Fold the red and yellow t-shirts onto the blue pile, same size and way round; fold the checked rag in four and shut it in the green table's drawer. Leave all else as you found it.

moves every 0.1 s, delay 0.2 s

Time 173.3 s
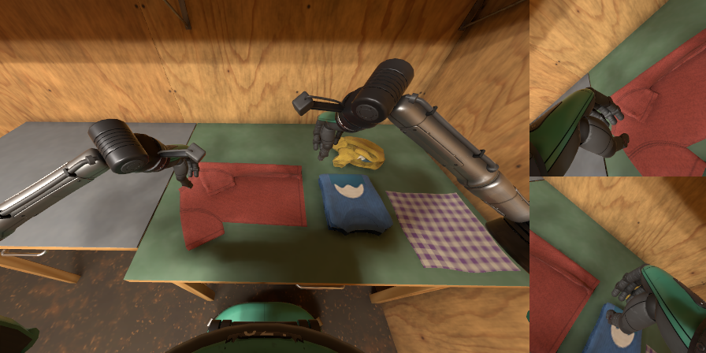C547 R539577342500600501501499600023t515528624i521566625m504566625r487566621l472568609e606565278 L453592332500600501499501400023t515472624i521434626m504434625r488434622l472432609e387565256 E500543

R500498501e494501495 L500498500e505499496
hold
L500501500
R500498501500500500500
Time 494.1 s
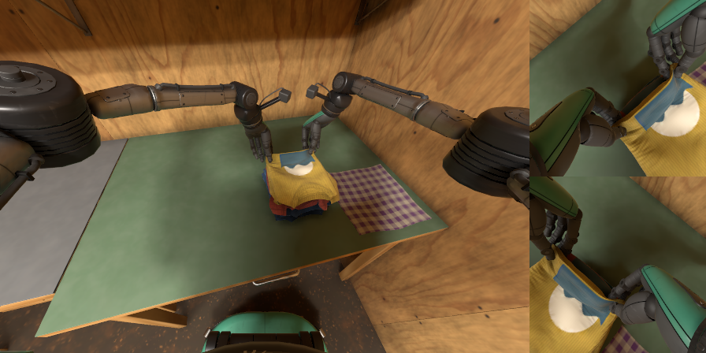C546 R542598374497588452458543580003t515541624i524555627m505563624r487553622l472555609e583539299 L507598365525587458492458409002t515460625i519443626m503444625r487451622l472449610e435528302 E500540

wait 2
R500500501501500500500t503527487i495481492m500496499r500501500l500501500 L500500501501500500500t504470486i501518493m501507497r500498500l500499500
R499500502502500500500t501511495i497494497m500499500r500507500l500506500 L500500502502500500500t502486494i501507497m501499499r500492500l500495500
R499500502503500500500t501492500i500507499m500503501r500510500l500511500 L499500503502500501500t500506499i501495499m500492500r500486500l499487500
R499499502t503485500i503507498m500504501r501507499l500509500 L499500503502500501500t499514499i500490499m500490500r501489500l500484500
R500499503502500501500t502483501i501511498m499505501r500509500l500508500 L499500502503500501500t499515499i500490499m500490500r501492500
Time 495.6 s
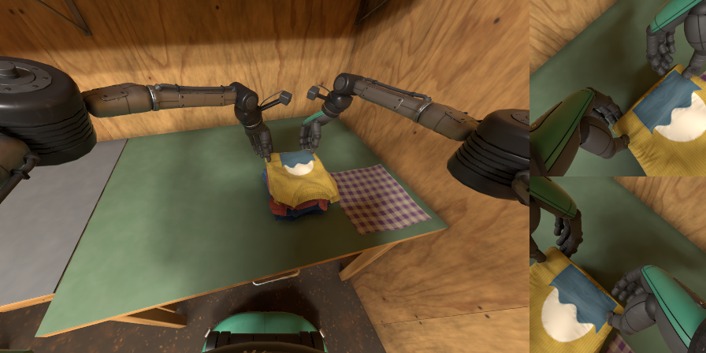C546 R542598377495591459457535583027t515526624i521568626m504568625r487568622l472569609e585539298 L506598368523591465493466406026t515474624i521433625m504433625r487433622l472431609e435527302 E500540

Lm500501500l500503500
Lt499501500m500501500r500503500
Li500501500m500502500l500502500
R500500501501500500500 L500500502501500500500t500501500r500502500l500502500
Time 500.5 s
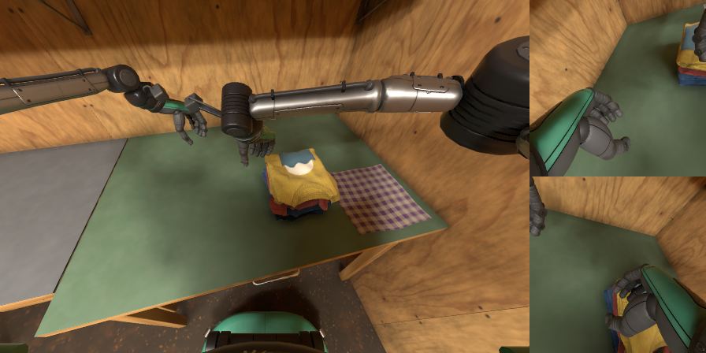C546 R492583347488599505539500592035t515522624i521572626m504572625r487573622l472574609e571522301 L447583372511599493445500416035t515478624i521428625m504428625r487427622l473425609e395525279 E500540

hold
hold
L500500500
B500499494
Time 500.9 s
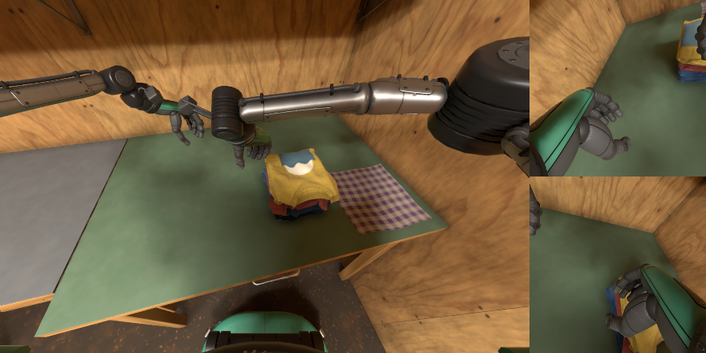C546 R490583347488599505542500591035t515522624i521572626m504572625r487573622l472574609e568523302 L445583372511599493444501417035t515478624i521428625m504428625r487427622l473425609e394527279 E500540

B501498484
B502498472
B503497462
B503495451
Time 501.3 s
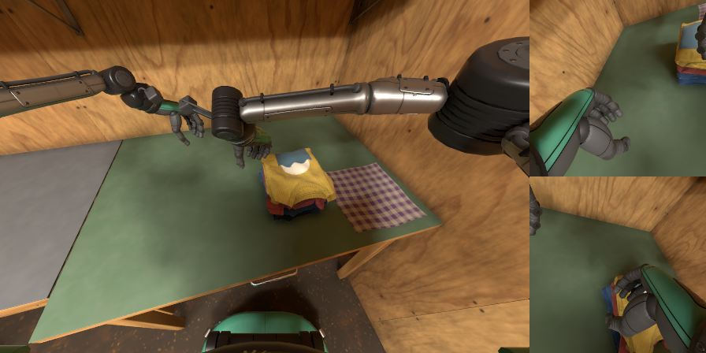C546 R490583347488599505542500591035t515522624i521572626m504572625r487573622l472574609e567523303 L445583372511599493444501417035t515478624i521428625m504428625r487427622l473425609e394527278 E500540

B504494442
B504494433
B505494427
B505493422
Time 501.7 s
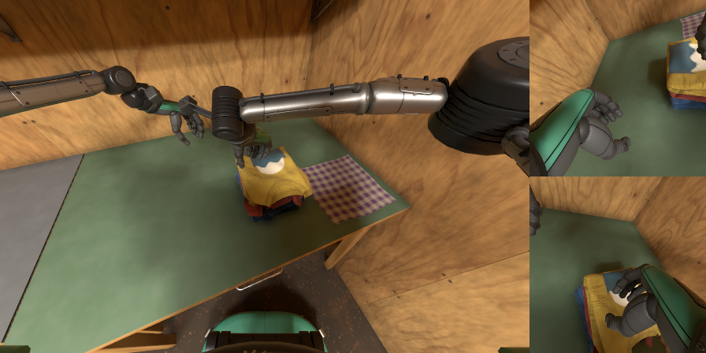C546 R490583347488599505542500591035t515522624i521572626m504572625r487573622l472574609e566523303 L445584372511599493444501417035t515478624i521428625m504428625r487427622l473425609e392527276 E500540

B505492418
B505492416
B505492417
B505492419
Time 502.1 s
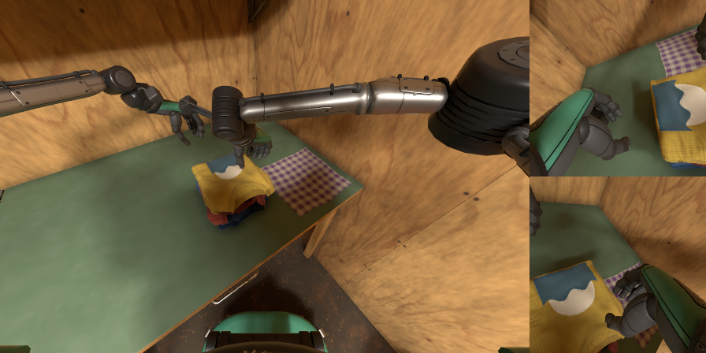C546 R490584347488599505542500591035t515522624i521572626m504572625r487573622l472574609e565523303 L445584372511599493444501417035t515478624i521428625m504428625r487427622l473425609e392527275 E500540

B505493423
B504494428
B504494435
B504494443
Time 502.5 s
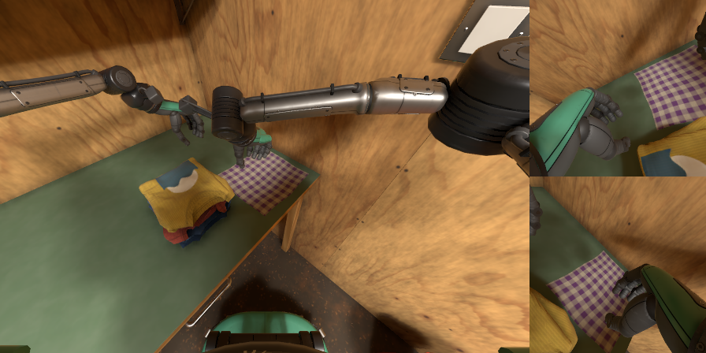C546 R490583347488599505542500591035t515522624i521572626m504572625r487573622l472574609e565523303 L445584372511599493444500417035t515478624i521428625m504428625r487427622l473425609e392527276 E500540

B503495452
B502497463
B502498475
L498499499500500500500 B501499487
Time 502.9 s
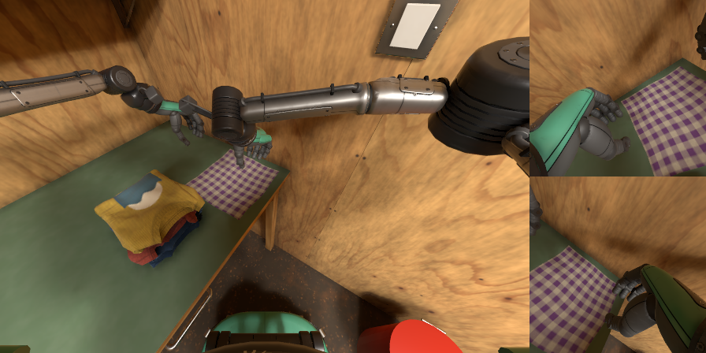C546 R490584347488599505542500591035t515522624i521572626m504572625r487573622l472574609e566523302 L445584372511599493444500417035t515478624i521428625m504428625r487427622l473425609e393526277 E500540

hold
hold
R500500499 L500500499
R500505500 L500505501
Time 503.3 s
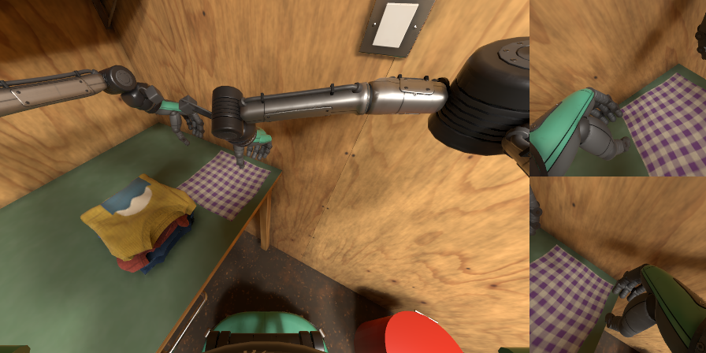C546 R490583347488599505542500591035t515522624i521572626m504572625r487573622l472574609e568523302 L445584372511599493444500417035t515478624i521428625m504428625r487427622l473425609e394526279 E500540

R500511501500501500500 L501511502
R499517502500502500500 L501517503
R498522503500502500500 L501522503
R498526502500502500500 L500526503
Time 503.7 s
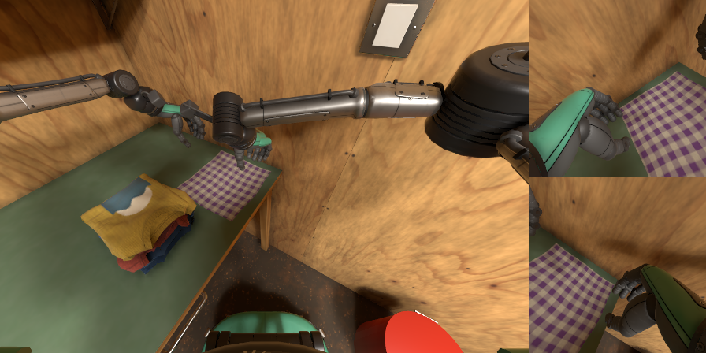C546 R490586347488599505543500590035t515522624i521572626m504572625r487573622l472574609e567524302 L445587373511599493444500417035t515478624i521428625m504428625r487427622l473425609e394527280 E500540

R499527502500503500500 L501527503
R499528502501503500500e491513502 L501528503
R499529502501503500500e492512501 L501528503500499500500e506509506
R499529502e492513501 L501529502
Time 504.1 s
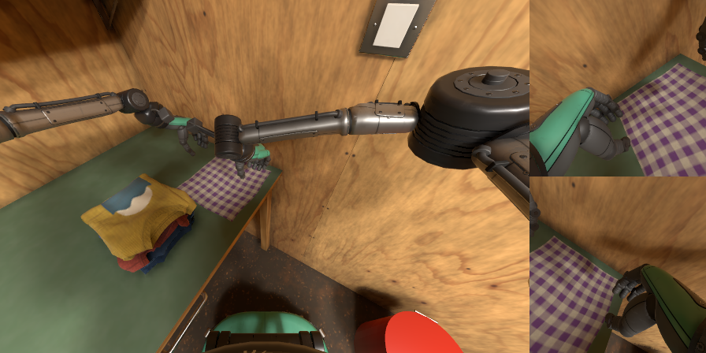C546 R490597348489599506546500589035t515522624i521572626m504572625r487573622l472574609e565529303 L445597374511599493444500417035t515478624i521428625m504428625r487427622l473425609e396532281 E500540

R500528501500501500500e494514500 L500527501
R500527500e495514500 L501528500
R500524500e495512500 L500524501
R500520500 L500520500
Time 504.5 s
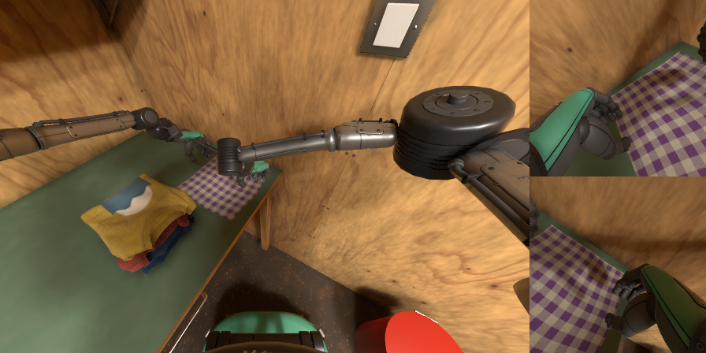C546 R489609349489599506548500588035t515522624i521572626m504572625r487573622l472574609e562535303 L446609375511599492445500417035t515478624i521428625m504428625r487427622l473425609e398536284 E500540

R500514500 L500514500
R500507500 L500507500
hold
hold
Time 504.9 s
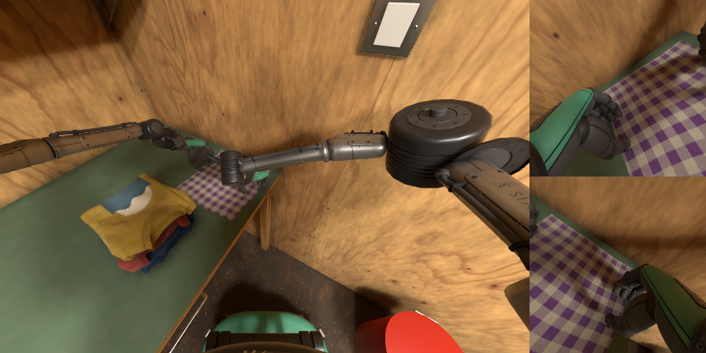C546 R489617349489599506548500588035t515522624i521572626m504572625r487573622l472574609e560539303 L446617375511599492445500417035t515478624i521428625m504428625r487427622l473425609e400540285 E500540

hold
R500502500 L500502500
R500504500500501500500 L500504500
R500506500 L500506500
R500505500 L500505500
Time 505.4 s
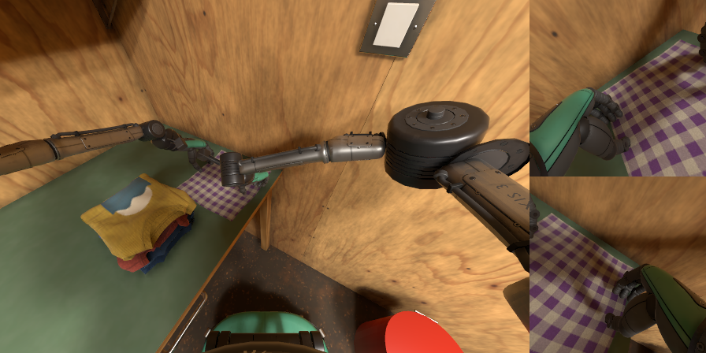C546 R489617349489599507548500588035t515522624i521572626m504572625r487573622l472574609e560540303 L446617375511599493445500417035t515478624i521428625m504428625r487427622l473425609e400541285 E500540

L501503499
hold
L500501499
hold
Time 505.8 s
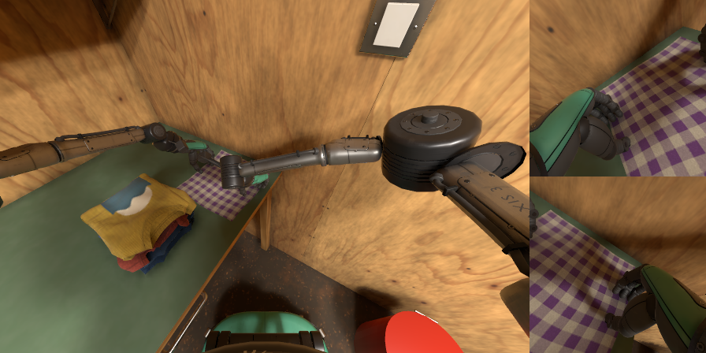C546 R489619349489599507549500587035t515522624i521572626m504572625r487573622l472574609e559541303 L446619375511599493445500417035t515478624i521428625m504428625r487427622l473425609e401542285 E500540

hold
R500502500 L500502500m500499501
R500503500 L500504500
hold
hold
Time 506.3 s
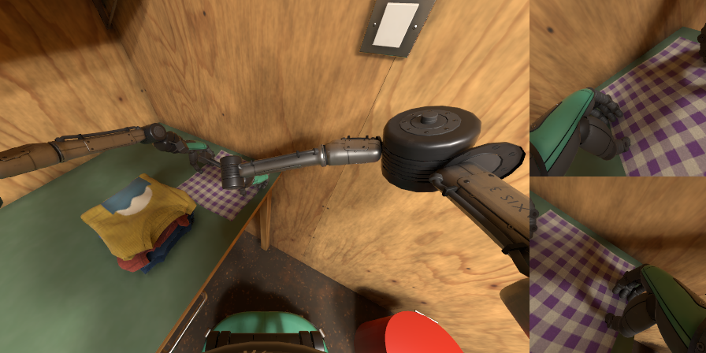C546 R489620349489599507549499587035t515522624i521572626m504572625r487573622l472574609e559541303 L446619375511599493445500417035t515478624i521428625m504429625r487427622l473425609e400542285 E500540

R500502500t500502501i500496500m500498501r500497500l500497500 Lt500497500i500502500m500501501r500503500l500503500
Rt500504501i500494500m500496501r500495500l500495500 Lt500495500i500505500m500504501r500505500l500506500
Rt500505500i500494500r500495500l500495500 Lt500495500r500505500
Rt500506500i500494500m500495501r500495500l500495500 Lt500495500i500505500m500504501r500505500l500505500
Rt500506499i500494499m500495500r500495500l500495500 Lt500495500i500505500m500504501r500505500l500505500
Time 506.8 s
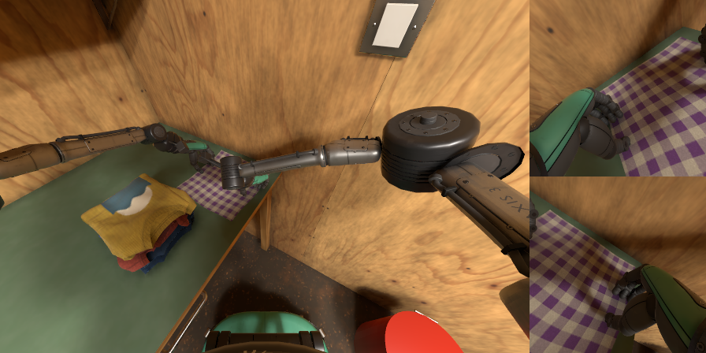C546 R489620349489599507549499587031t515524625i521569626m504570625r487570622l472571609e559541303 L446619376511599494445501417031t515476624i521430625m504430625r487430622l472428609e400542285 E500540

Rt500505500i500494500m500495500r500495500l500495500 Lt500495500i500505500m500504501r500505500l500505500
Rt500504500i500495500m500495500r500495500l501495500 Lt500496500i500505500m500504501r500506500l500505500
Rt500503500i500496500m500496500r500495500l501495500 Lt500495500i500505500m500504501r500505500l500504500
Rt500504500i500494500m500496501r500495500l500495500 Lt500495500i500505500m500504501r500506500l500504500
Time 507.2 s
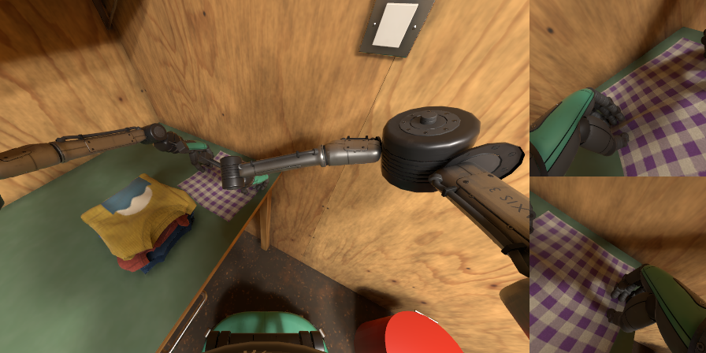C546 R489620349489599507549499587017t515531624i521561625m504564625r487564622l472565609e559541303 L446619376511599494445501417019t515470625i521436625m504436625r487436622l472435609e400542285 E500540

Rt500505500i500495500m499496501r500494500l500495500 Lt500495500i500505500m500504501r500506500l500504500
Rt500505500i500494500m499496501r500494500l500495500 Lt500495500i500505500m500504501r500506500l500504500
Rt500505500i500494500m500496501r500494500l500495500 Lt500495500i500505500m500504501r500506500l500504500
Rt500505500i500494499m500496500r500494500l500495500 Lt500494500i500506500m500504501r500506500l500504500
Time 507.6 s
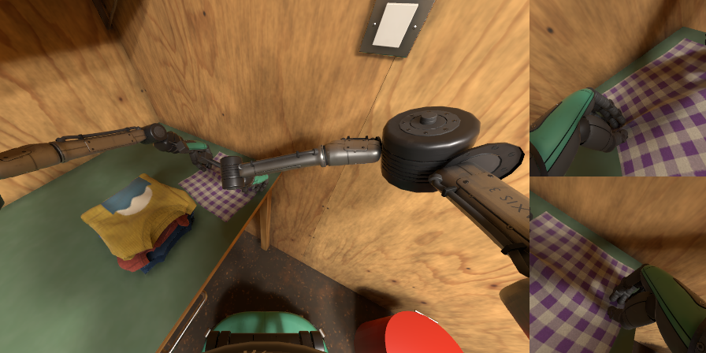C546 R489620349489599507549499587006t515535625i521555626m504558625r487557622l472559609e559541303 L446619376511599493445501417007t515465625i521443626m504442625r487444622l472440609e400542285 E500540

Rt500505500i500495499m500496501r500494500l500495500 L499503499t500494500i500506500m500504501r500506500l500504500
Rt500506500m500496501l500495500 Lt500492499i500507498m500499500l500505500
Rt500507500m500496501 Lt500489497i499507498m500502499l500506500
Rt500507499i499498499m500498500 Lt502477491i498512495m500506497
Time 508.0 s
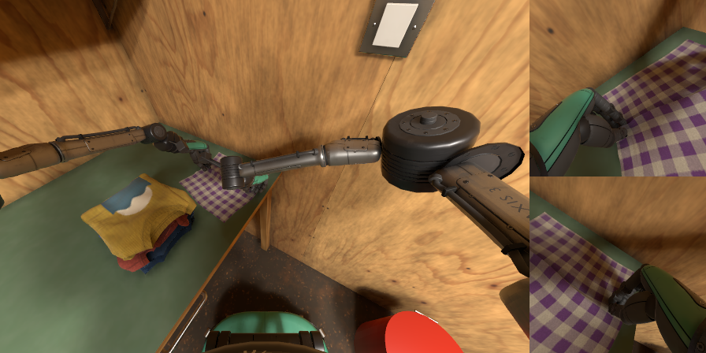C546 R489620349489599507549499587000t515539625i522550626m504552625r487550622l472553609e559541303 L446619376511599493445501417001t515462626i521447627m504446626r487451622l472445609e400542286 E500540

Rt501514495i498491497m500498499 Lt503466484i498518492m500510496
Rt503527489i497484493m501494497 Lt504464482i498520491
Rt504535483i497479490m501491496
hold
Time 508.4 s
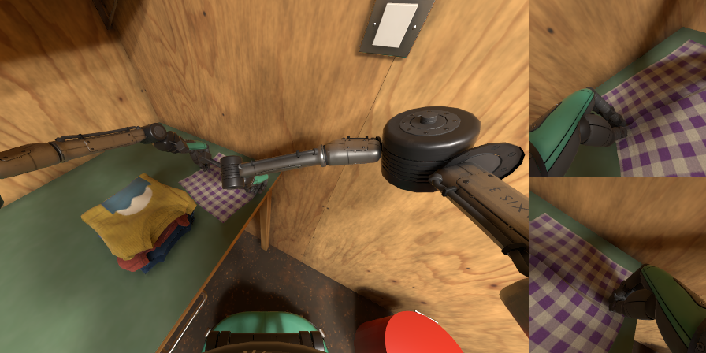C546 R489620349489599507549499587000t515543626i521551626m504548625r487547622l472549609e559541303 L446619376511599493445500417000t515462626i520448626m504447625r487453622l472451609e400542285 E500540

Ri494485492 Lm501509496
Ri495483492
hold
hold
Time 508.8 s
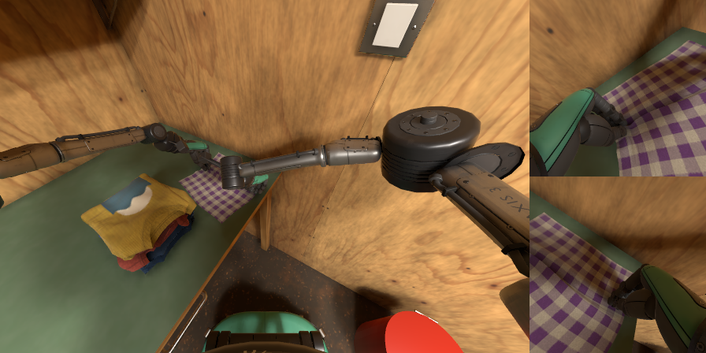C546 R489620349489599507549499587000t514550623i522548625m505548625r487547622l472549609e559541303 L446619376511599493445500417000t515460625i522448626m504447625r487453622l472451609e400542286 E500540

hold
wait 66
R500495500
R500490500
R500490500m500490495
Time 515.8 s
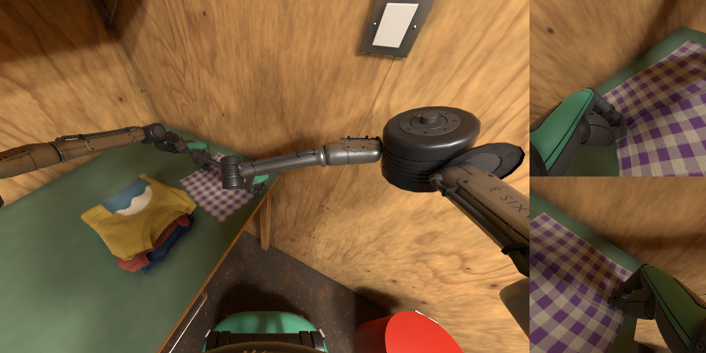C546 R489619349489599507549499587000t514550623i523548625m505548625r487547622l472549609e559541303 L446619376511599493445500417000t515460625i522448626m504447625r487453622l472451609e400542285 E500540

hold
hold
Rt502493501i498503500m502503500r500503500l500504500
hold
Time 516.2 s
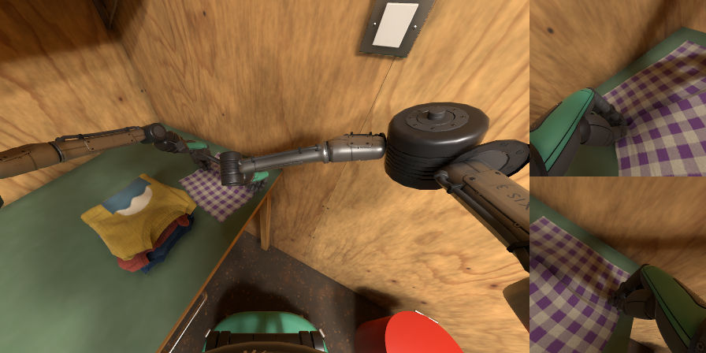C546 R489616349489599507549500587000t513551623i523547625m502547625r487547622l472549609e560540303 L446619375511599493445500417000t515460625i522448626m504447625r487453622l472451609e400542285 E500540

Ri499502500
R499500500t502492502i500502500m501502500r500503500l500503500
R499500499t502484503i500509501m500510501r500511501l499509501
R498500498501501500500t502477503i501518501m500517502r500516500l499518501
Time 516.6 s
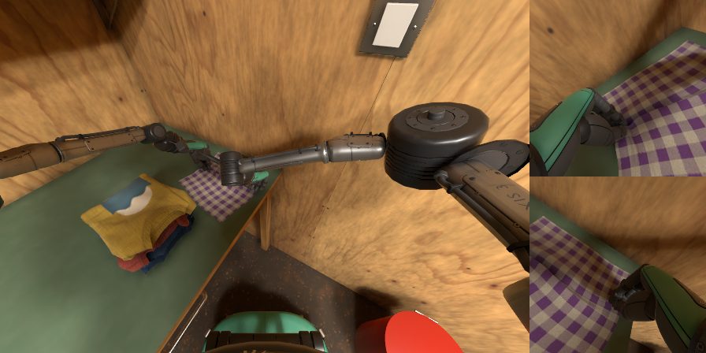C546 R489616349489599507549500587000t513549622i522551625m504550625r487550622l472553609e560540303 L446619375511599493445500417000t515460625i522448626m504447625r487453622l472451609e400542285 E500540

R497500497501502500500t502472503i499521501m500521502r501517500l500520500
R497501496501502499500t500480500i499515499m500512499r501511499
R497500496501503499500m500509499r500509500l501507499
R497500495501503499500t500496500i500503500
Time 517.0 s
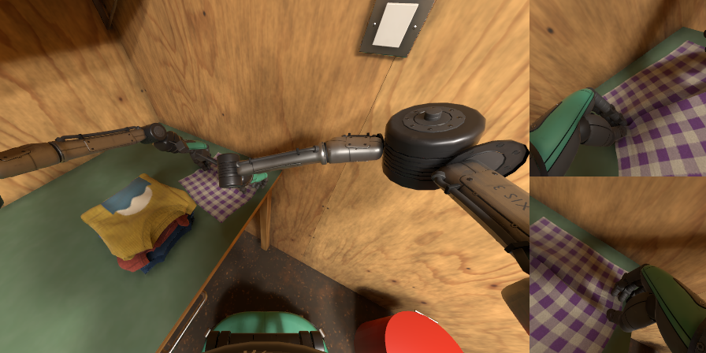C546 R488616348489599508550499586028t515526625i522569626m504568626r488568622l471572610e559540303 L446619375511599493445500417000t515460625i522448626m504447625r487453622l472451609e400542285 E500540

R496500495501503499500m500503500
R496501495501502499500e492498500
R496501496501502499500
R497500497501502499500
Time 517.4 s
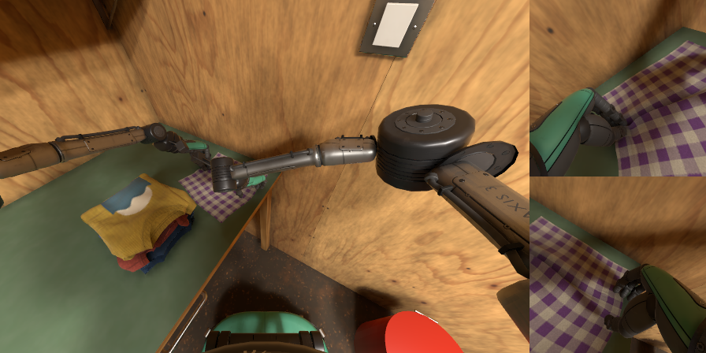C546 R487616346491599510554496584040t515519625i521574626m504574625r487574622l472576609e557541303 L446619375511599493445500417000t515460625i522448626m504447625r487453622l472451609e400542285 E500540

R498500497501502500500
hold
R499500499
hold
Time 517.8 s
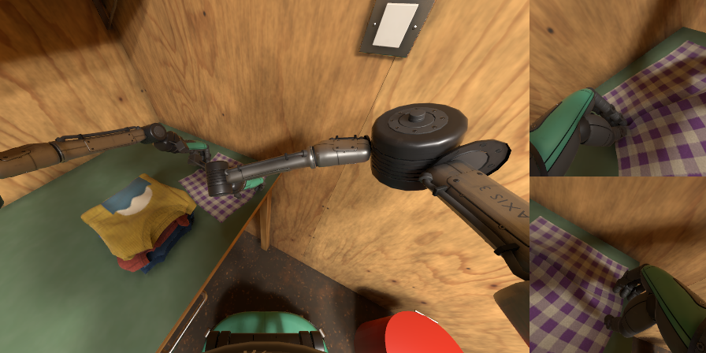C546 R486617345492599512556495583039t515519625i521574626m504574625r487574622l472577609e554540303 L446619376511599493445500417000t515460625i522448626m504447625r487453622l472451609e400542285 E500540

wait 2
R500502501
R500504501
R500505500
R500505500
R500505500
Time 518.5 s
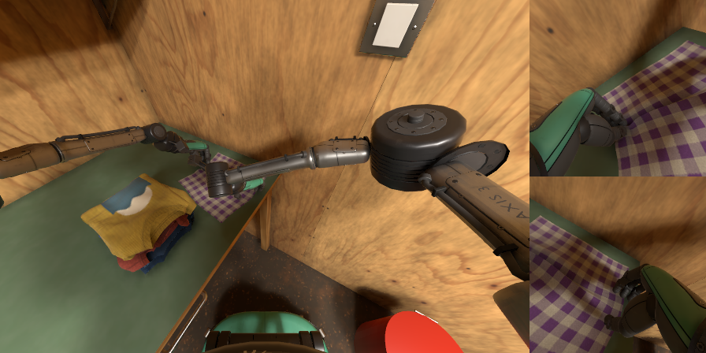C546 R486617345492599512556495583039t515519625i521574626m504574625r487574622l472577609e554541303 L446619376511599493445500417000t515460625i522448626m504447625r487453622l472451609e400542285 E500540

R500505500
R499505500
R499504501
R500504500
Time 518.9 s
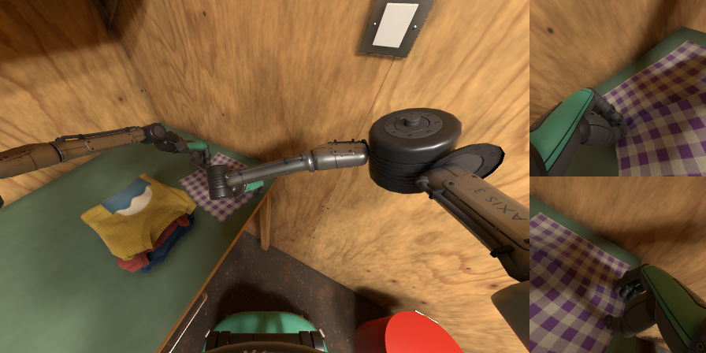C546 R486619344492599512556495583039t515519625i521574626m504574625r487574622l472577609e554542303 L446619375511599493445500417000t515460625i522448626m504447625r487453622l472451609e400542285 E500540

hold
R500504501500500499500
hold
hold
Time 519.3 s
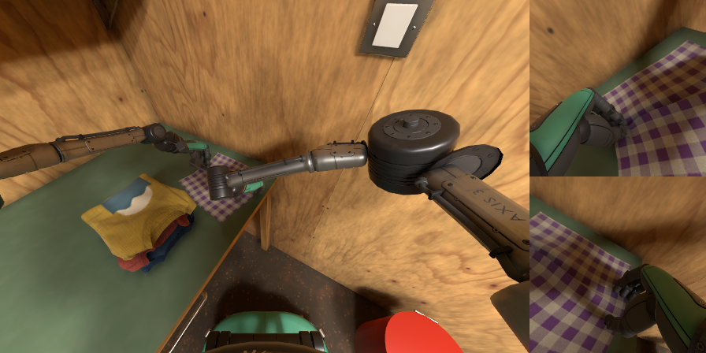C546 R486620345491599512556495583039t515520624i521574626m504574625r487574622l472577609e554542303 L446619376511599493445500417000t515460625i522448626m504447625r487453622l472451609e400542286 E500540

R500504500t501503500i500497500m500498500r500496500l500498500
Rt501506500i500494500m500495500r500494500l500496500
Rr500494500l500495500
Ri500494500m500495500r500494500l500495500
Rt500505500i500494500m500495500r500494500l500495500
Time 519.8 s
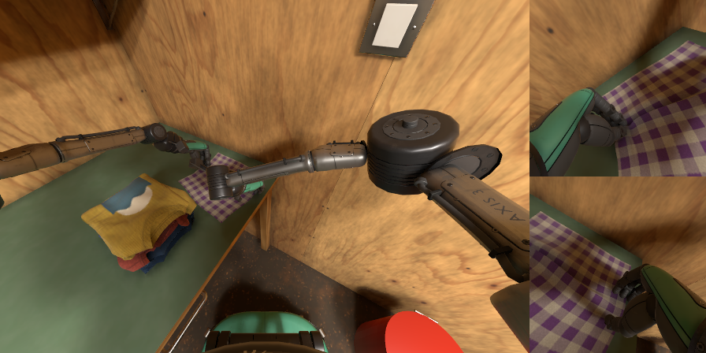C546 R486620345492599511556495583036t515521624i521571626m504572625r487571622l472575609e554542303 L446619376511599493445500417000t515460625i522448626m504447625r487453622l472451609e400542286 E500540

Rt500505500i500494500m500495500r500494500l501495500
Rt500506500i500494500m500495500r500494500l501494500
Rt500506500i500494500m500495501r500494500l500494500
Rt500506500i500494500m500495501r500494499l500495500
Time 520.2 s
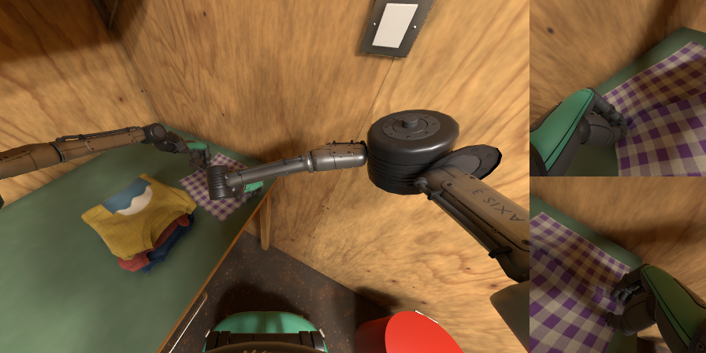C546 R486620345491599511556495583025t515524625i521563626m504566625r487563622l472568609e554542303 L446619376511599493445500417000t515460625i522448626m504447625r487453622l472451609e400542286 E500540

Rt500506500i500494500m500495500r500494499l500495500
Rt499506500i500494500m500495500r500494500l500494500
Rt499507499i500493499m500495500r500495500l500494500
Rt499507499i500493498m500496500r500495500l500494500
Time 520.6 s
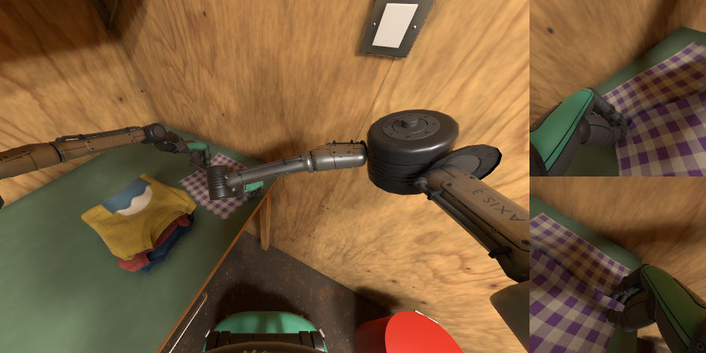C546 R486620345492599512556495583012t516530625i521556626m504559625r487556621l472561609e553542303 L446619376511599493445500417000t515460625i522448626m504447625r487453622l472451609e400542286 E500540

Rt500506500i500494499m500496501r500495500l500494500
Rt500505500m500496501r500496500l500494500
Rt500501500m500496501
Rm500495500
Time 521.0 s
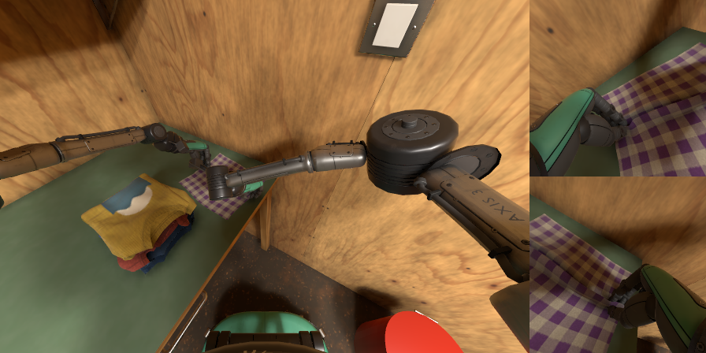C546 R486620345492599512556495583001t515536625i522550625m504553625r487549622l472554610e553542303 L446619376511599493445500417000t515460625i522448626m504447625r487453622l472451609e400542286 E500540

Rt500510498i499497499m500499500
Rt501522492i498491496m500498498
Rt503533486i497485493m501495496
Rt504535483i497482491m501493496l500499500
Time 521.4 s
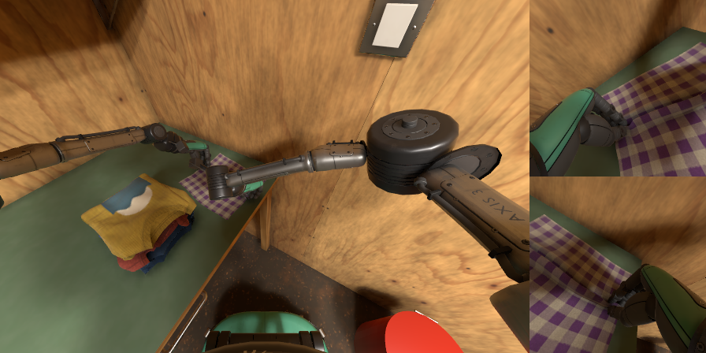C546 R486620345492599512556494583000t515536625i522550626m504549625r487547622l472550610e553542303 L446619376511599493445500417000t515460625i522448626m504447625r487453622l472451609e400542286 E500540

Ri497482492
hold
hold
hold
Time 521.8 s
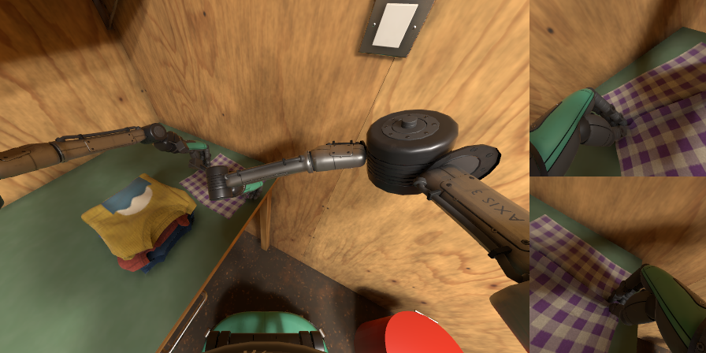C546 R486620345492599512556495583000t514540624i522551626m505550624r487547622l472549610e553542303 L446619376511599493445500417000t515460625i522448626m504447625r487453622l472451609e400542286 E500540

hold
R501500500 L499500500
R501496500 L499496500
R500490500 L500491500
R500484500 L500485499
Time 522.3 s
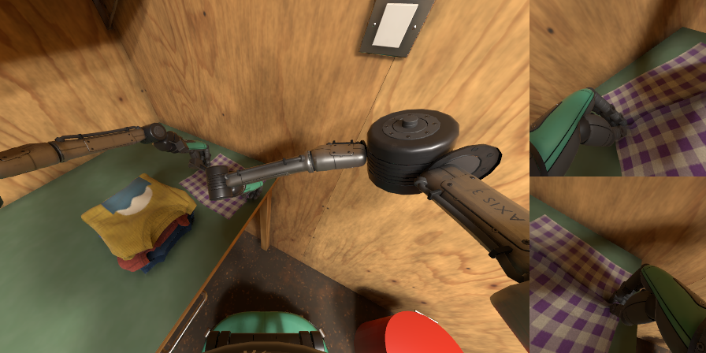C546 R486619345492599512556495583000t513540624i520551626m505550625r487547622l472549610e554542303 L446619375511599493445500417000t515460625i522448626m504447625r487453622l472451609e400542285 E500540

R500481499 L500482499
R500480499e502487501 L499480499
R500479499 L500480499
R500479500499499500500 L499480499e497487498
